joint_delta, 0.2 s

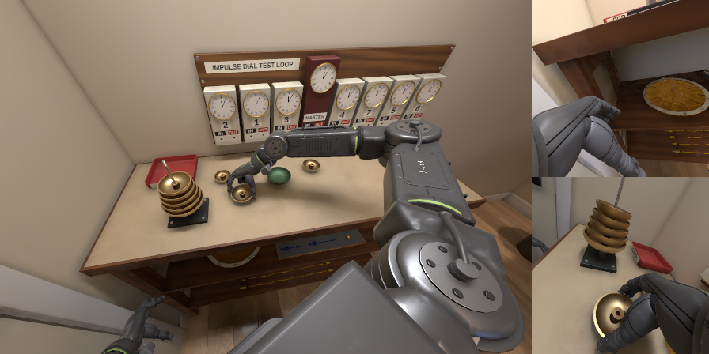R joints 89 66 -100 111 103 -42 2, 476 -187 871, -20 23 -95, 76 65 0, 66, tips 13 -3 105, 20 76 106, 5 75 105, -8 34 49, -18 33 44. L joints -28 21 -8 134 20 -59 31, 336 139 705, 1 -43 -90, -100 -5 2, 81, tips 13 10 103, 18 -89 104, 3 -89 105, -11 -90 102, -24 -88 86. Torso joints 637. Base. Head -33 44. Camera 121 -46 1311, 60 -39 -70, -55 -83 0

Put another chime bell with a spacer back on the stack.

R551501519510524449526485t500515501i499493500m500490499r500500500l500501499 L499500500500500501500500 B500500500
